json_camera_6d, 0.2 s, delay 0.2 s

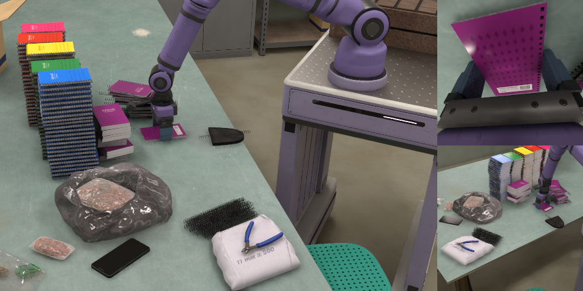R -186 -51 2215, -3 87 50, -32 -48 82, 86. Camera 1074, 4 -87 -49
{"arm": {"position": [-0.186, -0.051, 2.215], "rotation": [-0.947, 0.133, -0.293, -0.320, -0.480, 0.817], "gripper": 0.086}}

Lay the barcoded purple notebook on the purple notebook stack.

{"arm": {"position": [-0.184, -0.100, 2.186], "rotation": [-0.969, 0.096, -0.227, -0.244, -0.489, 0.837], "gripper": 0.084}}
